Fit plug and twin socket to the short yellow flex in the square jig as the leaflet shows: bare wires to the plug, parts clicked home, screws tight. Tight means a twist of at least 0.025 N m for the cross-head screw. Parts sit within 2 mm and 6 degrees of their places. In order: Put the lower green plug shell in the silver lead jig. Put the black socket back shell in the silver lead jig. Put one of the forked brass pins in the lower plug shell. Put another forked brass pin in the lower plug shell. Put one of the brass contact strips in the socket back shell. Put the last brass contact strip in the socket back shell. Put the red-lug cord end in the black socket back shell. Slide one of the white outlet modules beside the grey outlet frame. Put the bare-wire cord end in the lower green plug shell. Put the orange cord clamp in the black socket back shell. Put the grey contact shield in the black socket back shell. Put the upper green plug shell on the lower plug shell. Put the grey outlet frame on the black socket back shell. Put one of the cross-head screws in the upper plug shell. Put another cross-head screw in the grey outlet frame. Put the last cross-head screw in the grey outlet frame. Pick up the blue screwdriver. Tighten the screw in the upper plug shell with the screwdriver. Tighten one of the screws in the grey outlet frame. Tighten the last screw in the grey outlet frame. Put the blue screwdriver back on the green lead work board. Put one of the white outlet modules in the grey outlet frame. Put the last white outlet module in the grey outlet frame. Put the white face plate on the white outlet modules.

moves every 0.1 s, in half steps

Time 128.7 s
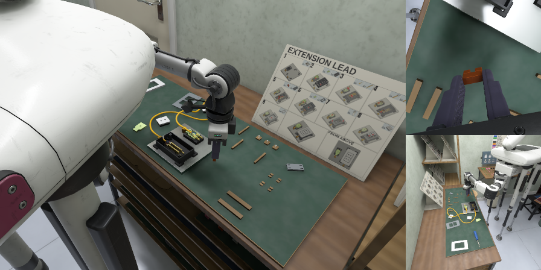C541 R512638390500600500497500600023e432579428

R448498534500408500500e429480480
R443500537502406501500e422476476
R443500537502404501500e423478472
R443502537502404501500e426480469
R445500537502406501500e426480467
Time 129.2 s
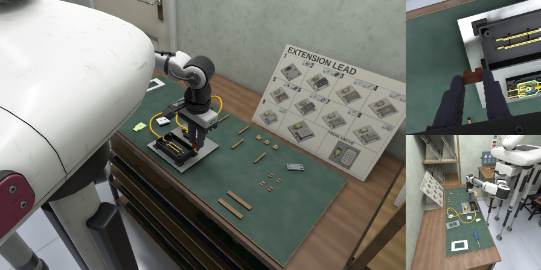C541 R498638400500600500423500563023e412574421

R445500537502406501500e429480464
R445500537502404501500e431478460
R443500537502404501500e438476456
R443500537502406501500e441478455
R445500537502406499500e443506462
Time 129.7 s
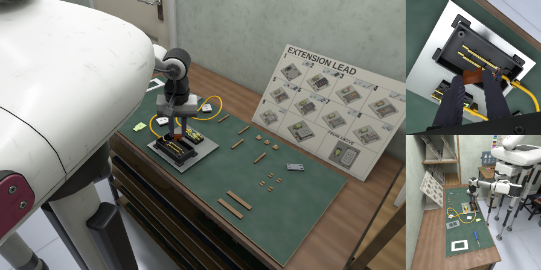C541 R483638410500600500401500484023e396568411

R447500538502408499500e443520466
R455500530500416500500
R466502523502428501500
R476506516502450501500
R481512513500472500500
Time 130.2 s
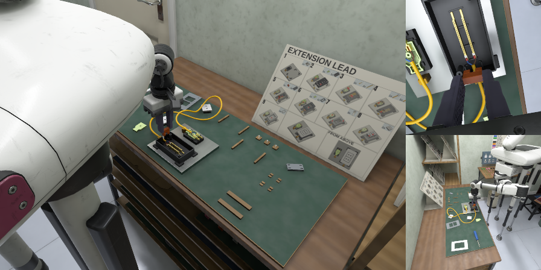C541 R474639417500600500429500429023e386569404

R487520509
R493524504500498500500
R498516501
hold
hold
hold
